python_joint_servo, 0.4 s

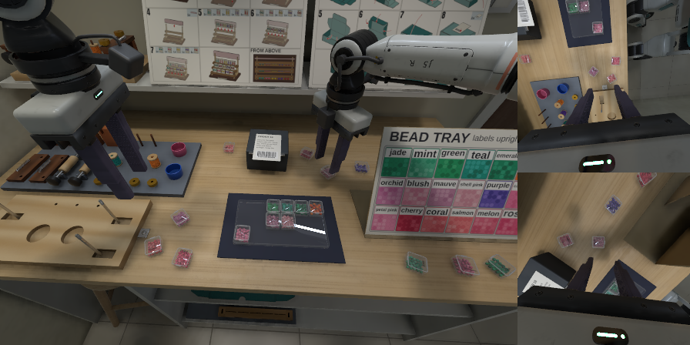R joints 103 24 -110 72 -77 82 -72, 564 -172 90, 1 -5 -100, -90 -43 1, 51. L joints 119 51 -102 113 111 -94 -30, 400 221 203, 0 0 -100, -100 0 0, 51. Torso joints 272. Base. Camera 150 1 481, 69 1 -72, 1 -100 0
right.servo_j([1.794, 0.425, -1.916, 1.250, -1.337, 1.426, -1.248])
right.gripper.move(0.051)
left.servo_j([2.084, 0.892, -1.778, 1.965, 1.936, -1.633, -0.521])
left.gripper.move(0.051)
torso.move(0.272)
base.move(0.000, 0.000, 0.000)

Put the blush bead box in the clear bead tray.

right.servo_j([1.755, 0.374, -1.965, 1.150, -1.449, 1.387, -1.397])
left.servo_j([2.083, 0.893, -1.778, 1.964, 1.937, -1.633, -0.522])
